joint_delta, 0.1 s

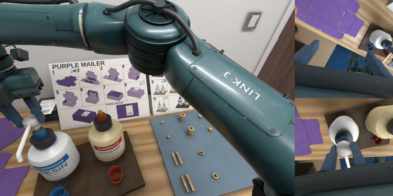R joints 115 -19 -97 53 118 -92 68, 422 170 251, 0 0 -100, 6 -100 0, 32. L joints -19 131 35 70 125 -111 15, 412 442 423, 0 0 -100, 16 -99 0, 110. Torso joints 344. Base. Head -19 36. Camera 112 -28 487, 76 -26 -59, -32 -95 0

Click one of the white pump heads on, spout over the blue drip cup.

R494501497504497505502490 L499501500499500500499500 E501500
